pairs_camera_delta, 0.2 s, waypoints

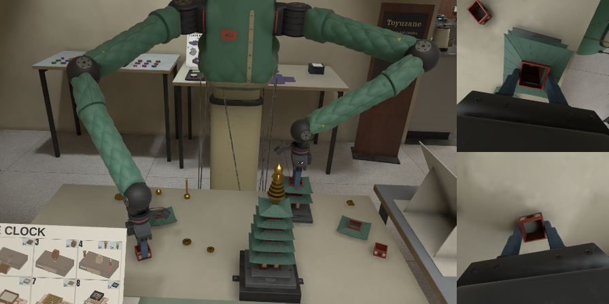R -289 326 1273, -2 90 44, 43 41 -81, 45. L 263 109 1472, -3 89 45, 6 -45 89, 53. Base. Camera 889, 3 -90 -44

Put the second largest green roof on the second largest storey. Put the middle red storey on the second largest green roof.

R: position x=+0 y=+0 z=+0 grip=-10 | L: position x=-1 y=+0 z=+1 rotation rx=-0.7 ry=+0.2 rz=-0.5 grip=-11 | base forward=+0 left=+0 turn_left=+0.0
